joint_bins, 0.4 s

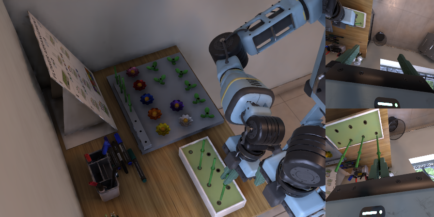R joints 76 6 -74 92 46 -98 76, 477 34 235, 35 0 -94, 1 100 1, 6. L joints 119 35 -90 83 -75 103 -130, 501 208 466, 0 0 -100, 0 100 0, 110. Torso joints 508. Base. Camera 812 362 1178, -24 -53 -81, -91 41 -1

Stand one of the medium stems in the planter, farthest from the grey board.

119 129 122 123 119 139 127 0 128 128 128 128 128 128 128 255 128 128 128 128
